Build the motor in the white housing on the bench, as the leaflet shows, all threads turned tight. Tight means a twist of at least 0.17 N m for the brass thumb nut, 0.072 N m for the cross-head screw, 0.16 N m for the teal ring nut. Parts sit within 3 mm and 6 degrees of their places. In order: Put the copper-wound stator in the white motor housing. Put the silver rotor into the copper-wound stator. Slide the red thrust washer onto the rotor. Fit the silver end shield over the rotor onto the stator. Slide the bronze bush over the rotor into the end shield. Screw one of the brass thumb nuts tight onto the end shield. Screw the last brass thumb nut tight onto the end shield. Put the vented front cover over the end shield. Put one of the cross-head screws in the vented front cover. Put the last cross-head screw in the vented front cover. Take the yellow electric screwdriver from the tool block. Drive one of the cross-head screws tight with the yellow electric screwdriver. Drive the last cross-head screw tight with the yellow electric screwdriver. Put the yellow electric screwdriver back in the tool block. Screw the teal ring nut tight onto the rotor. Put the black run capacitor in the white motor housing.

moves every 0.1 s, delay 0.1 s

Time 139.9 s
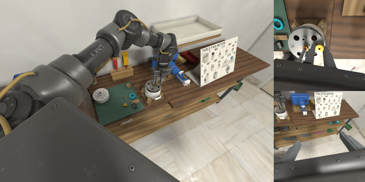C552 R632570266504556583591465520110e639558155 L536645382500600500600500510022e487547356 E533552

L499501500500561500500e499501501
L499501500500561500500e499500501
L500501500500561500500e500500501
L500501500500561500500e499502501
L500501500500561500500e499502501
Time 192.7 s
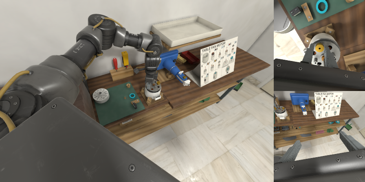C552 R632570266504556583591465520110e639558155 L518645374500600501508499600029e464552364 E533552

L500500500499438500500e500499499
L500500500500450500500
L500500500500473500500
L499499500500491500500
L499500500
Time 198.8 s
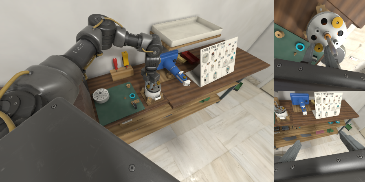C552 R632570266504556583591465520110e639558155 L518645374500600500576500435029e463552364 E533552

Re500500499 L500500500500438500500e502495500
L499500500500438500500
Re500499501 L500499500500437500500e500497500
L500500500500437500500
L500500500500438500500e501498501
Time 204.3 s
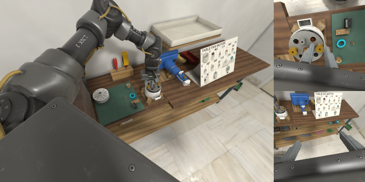C552 R632570266504556583591465520110e639558155 L519645374500600500400500494029e470539362 E533552

L499500501500477500500
L499500500500457500500
L500500500500445500500
L500499500500442500500
L500499500500442500500
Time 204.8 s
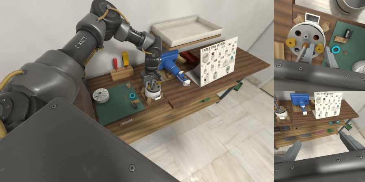C552 R632570266504556583591465520110e639558155 L518645374500600500414500450029e468542362 E533552

L500499500500441500500
L499500500500441500500
L500500500500441500500
L500501500500442500500
L500500500500442500500
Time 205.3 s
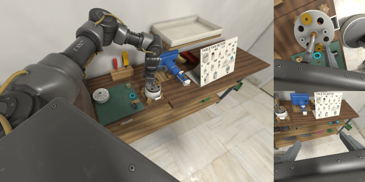C552 R632570266504556583591465520110e639558155 L518645374500600500494500400029e465548364 E533552

L499500500500441500500
L500500500500442500500e499504501
L500500500500441500500e500500500
L500500500500442500500e501496500
L500500499500441500500e500500501
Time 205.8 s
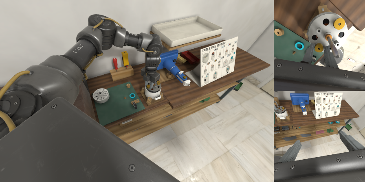C552 R632570266504556583591465520110e639558155 L518645374500600500579500439029e464552364 E533552

L500500500500441500500e500502501
L500499500500441500500e500499500
L500500500500442500500
L500500500500442500500e501497500
L500500500500442500500
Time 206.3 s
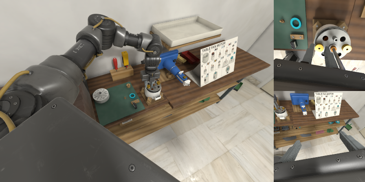C552 R632570266504556583591465520110e639558155 L518645374500600500597500523029e464552364 E533552

L500499500500441500500e501496500
L500500499500442500500
L499500500500442500500e501498501
L499500500499445500500e500499501
L500500500500463500500
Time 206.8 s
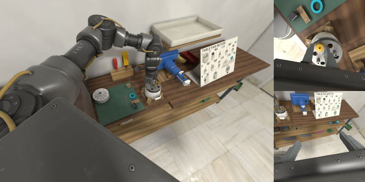C552 R632570266504556583591465520110e639559155 L518645374500600500526500597029e464552364 E533552

L501500500500484500500
hold
L499500500500500500471
hold
hold
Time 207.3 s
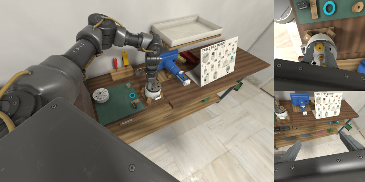C552 R632569266504556583591465520110e639558155 L519645374500600500493500600029e464551364 E533552

L500500499
L500500499499504500500
L500500499499521500500
L500500499500541500500
L500500499500554500500e504489499
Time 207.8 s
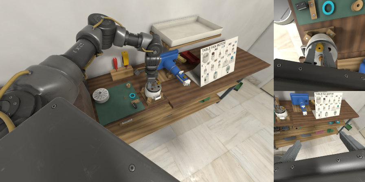C552 R632569266504556583591465520110e639558155 L518645374500600500502500600021e464551364 E533552

L500500499500557500500
L500500500500558500500
L500500500500558500500e506486498
L500500500500558500500
L500500500500558500500
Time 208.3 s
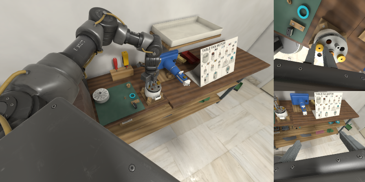C552 R632570266504556583591465520110e639558155 L518645374500600500582500558021e466546363 E533552

L500500500500557500500
L500500500500558500500e503495499
L501500500500558500500
L501500500500557500500e501501500
L501500500500557500500
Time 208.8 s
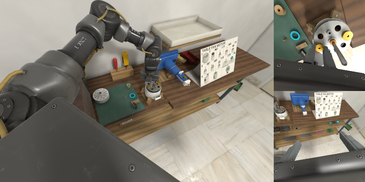C552 R632570266504556583591465520110e639558155 L518645374500600500594500465021e468542362 E533552

L501500500500558500500e500501500
L501500500500558500500
L501500500500558499500e497502501
L502500500500558499500
L502500500500557499500e497502501
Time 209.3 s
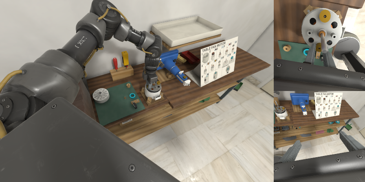C552 R632570266504556583591465520110e639558155 L518645374500600500524500403021e469541362 E533552

L501500499500559500500
L499500499500559500500e500501500
L500500500500559500500
L499500500500555500500e498503501
L500500501500537500500
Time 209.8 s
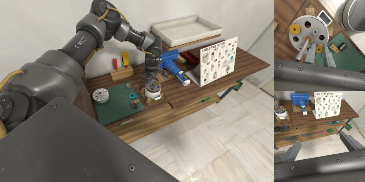C552 R632570266504556583591465520110e639559155 L518645374500600500435500424022e468541362 E533552

L500500501
L500500501500504500500
hold
hold
L500500500500501500510
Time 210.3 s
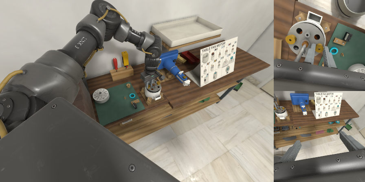C552 R632570266504556583591465520110e639559155 L518645374500600500414500449023e468542363 E533552

L500500500500501500506
hold
hold
L498493500500498500500
L495480500501496500500
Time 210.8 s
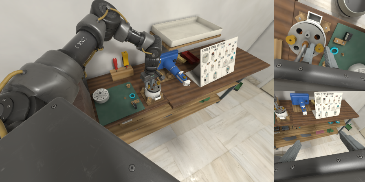C552 R632570266504556583591465520110e639559155 L518645374500600500414500450029e468542362 E533552

L483474501503486499500
L463479500505472498500
L445491501507459496512
L438500501508454494500
L438507501508453492500
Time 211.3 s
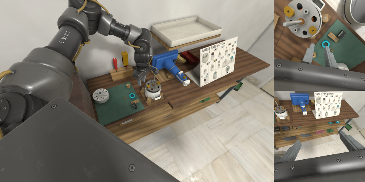C552 R632570266504556583591465520110e638559155 L506637375502600506435506424029e452537364 E533552

L439509501507453491500
L441509501506453490500
L440508501506453488500
L440508501506454487500
L438509501505454486500e428522471
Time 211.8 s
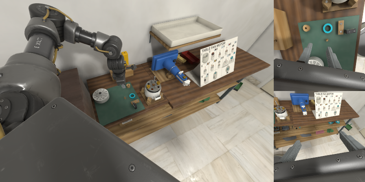C552 R632570266504556583591465520110e639559155 L474641375507597523517522404041e419543361 E533552

L438509501505455484500e427522464
L439508501505455483500e430520456
L441510500505457482500e434515452
L442513500504458481500
L451517500503465483500
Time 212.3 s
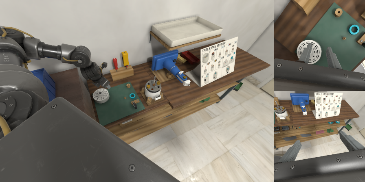C552 R632570266504556583591465520110e639559155 L445645375511592538583513445041e385552343 E533552

L465520501502475487500
L483518501501488493500
L494510501
L500503500500499500500
hold
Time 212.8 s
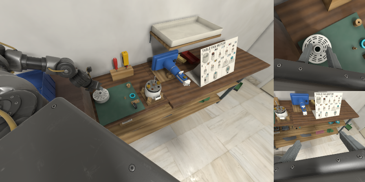C552 R632570266504556583591465520110e639558155 L432653376512589543596500473041e372556329 E533552

hold
L499510500
L500519501
L500525501
L501524500
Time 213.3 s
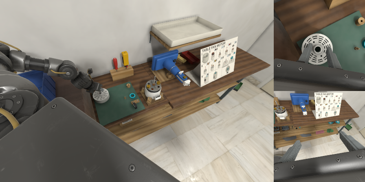C552 R632570266504556583591465520110e639558155 L432657376512589543596500473041e374556331 E533552

L500520500
L500516499e504507504
L499509499
hold
L501500501
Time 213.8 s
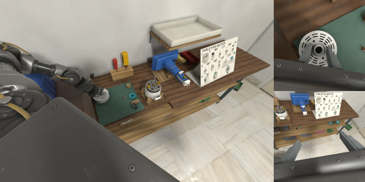C552 R632570266504556583591465520110e639559155 L432665376512589543596500473041e377560335 E533552

L500500500500500500493
L500500500
hold
L500500500500500500493
hold
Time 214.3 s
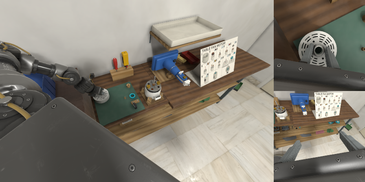C552 R632570266504556583591465520110e639559155 L432665376512589543596500473028e377560335 E533552

L500500500500500500493
hold
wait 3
L503488500
L507476500
L518464501
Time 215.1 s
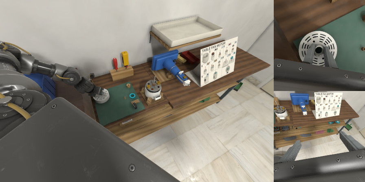C552 R632570266504556583591465520110e639559155 L432664376512589543596500473026e377559334 E533552

L529461501
L539461502
L544464503
L546467503
L547467502
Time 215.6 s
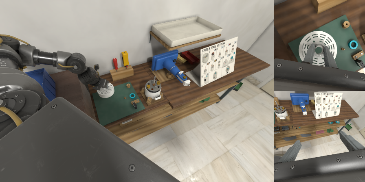C552 R632570266504556583591465520110e639559155 L446647376512589544596500473026e382556340 E533552

L547467502e548482536
L546467502
L546467502
L547468501e554468524
L547468501e554459519
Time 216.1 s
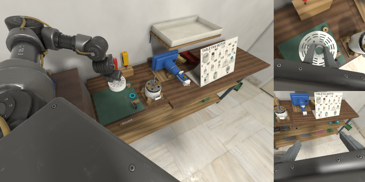C552 R632570266504556583591465520110e639558155 L469631377512589544596500473026e404548355 E533552

L545467502e554457513
L545468502e552458507
L543470502e547463503
L535476501e537472500
L525485501e524485500
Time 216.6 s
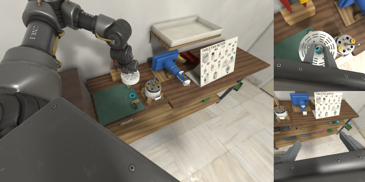C552 R632570266504556583591465520110e639559155 L491615378512589544596500473026e429528361 E533552

L513493501e512494500
Le505498500
hold
hold
hold
